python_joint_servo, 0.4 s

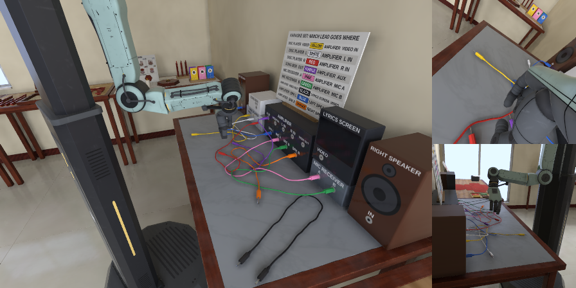R joints 43 -5 101 36 -99 -90, 386 -130 872, -3 -1 -100, 61 79 -3, 14, tips 22 32 129, 23 79 131, 8 52 90, -13 48 80. Torso joints 803. Base. Camera -220 -746 1310, 59 65 -49, 71 -70 -6
arm.servo_j([0.751, -0.085, 1.755, 0.621, -1.721, -1.576])
arm.gripper.move(0.014)
arm.move_thumb(0.022, 0.032, 0.129)
arm.move_index(0.023, 0.079, 0.131)
arm.move_middle(0.008, 0.052, 0.090)
arm.move_ring(-0.013, 0.048, 0.080)
torso.move(0.803)
base.move(0.000, 0.000, 0.000)

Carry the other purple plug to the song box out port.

arm.servo_j([0.798, -0.038, 1.683, 0.651, -1.573, -1.202])
arm.move_index(0.023, 0.076, 0.131)
arm.move_middle(0.008, 0.053, 0.090)
arm.move_ring(-0.013, 0.049, 0.079)
